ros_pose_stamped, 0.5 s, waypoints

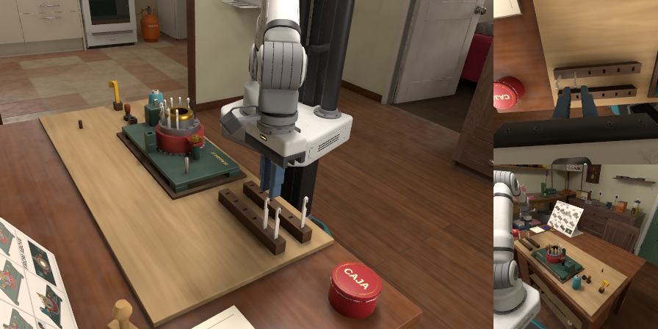R 525 375 129, -1 0 -100, -26 -97 0, 16. Camera 1035 734 527, -67 -55 -49, -65 75 5
pose: {position: {x: 0.5249, y: 0.3754, z: 0.1286}, orientation: {x: -0.992, y: 0.129, z: 0.004, w: 0.001}}
gripper: {position: 0.0161}

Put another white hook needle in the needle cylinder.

pose: {position: {x: 0.5261, y: 0.3753, z: 0.0976}, orientation: {x: -0.991, y: 0.137, z: 0.003, w: 0.003}}
